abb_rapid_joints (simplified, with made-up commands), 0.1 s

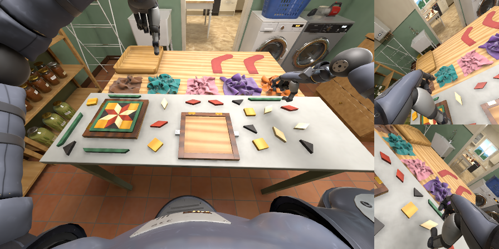R joints 57 85 -49 101 84 -62 7, 517 -459 132, -1 0 -100, 99 16 -1, 29, tips 16 16 107, 16 77 108, 6 44 74, -10 41 66, -21 39 60. L joints 107 19 -72 83 69 -98 60, 594 41 334, 0 0 -100, -100 0 0, 72, tips 15 12 123, 16 -105 124, 6 -44 74, -10 -40 66, -22 -39 60. Torso joints 659. Camera 124 -8 502, 60 -6 -80, -11 -99 0
T_ROB_R: MoveAbsJ [56.8,84.5,-49.3,101.1,84.4,-61.6,7.0], v10, fine, tool0;
T_ROB_R: g_MoveTo 28.7;
T_ROB_R: Set_thumb [15.6,16.4,107.5];
T_ROB_R: Set_index [16.0,76.6,108.1];
T_ROB_R: Set_middle [6.2,43.6,74.4];
T_ROB_R: Set_ring [-9.9,40.6,66.2];
T_ROB_R: Set_little [-20.8,38.9,59.7];
T_ROB_L: MoveAbsJ [106.6,18.6,-72.0,82.6,69.2,-98.0,59.5], v10, fine, tool0;
T_ROB_L: g_MoveTo 71.9;
T_ROB_L: Set_thumb [15.2,12.3,123.0];
T_ROB_L: Set_index [15.6,-105.5,123.8];
T_ROB_L: Set_middle [5.9,-43.7,74.4];
T_ROB_L: Set_ring [-10.0,-39.7,65.9];
T_ROB_L: Set_little [-21.6,-38.6,59.8];
Set_torso [659.1];

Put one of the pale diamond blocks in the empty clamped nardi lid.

T_ROB_R: MoveAbsJ [53.0,83.8,-51.2,96.4,86.4,-55.2,0.1], v300, fine, tool0;
T_ROB_R: g_MoveTo 28.4;
T_ROB_R: Set_thumb [15.6,16.9,106.3];
T_ROB_R: Set_index [15.7,76.5,108.1];
T_ROB_R: Set_middle [6.1,43.7,74.9];
T_ROB_R: Set_ring [-10.2,40.2,65.6];
T_ROB_R: Set_little [-20.5,38.9,59.7];
T_ROB_L: g_MoveTo 71.8;
T_ROB_L: Set_thumb [15.1,12.0,123.1];
T_ROB_L: Set_index [15.7,-105.7,124.2];
T_ROB_L: Set_middle [5.9,-43.7,74.3];
T_ROB_L: Set_ring [-10.0,-39.8,65.9];
T_ROB_L: Set_little [-21.0,-38.6,60.2];
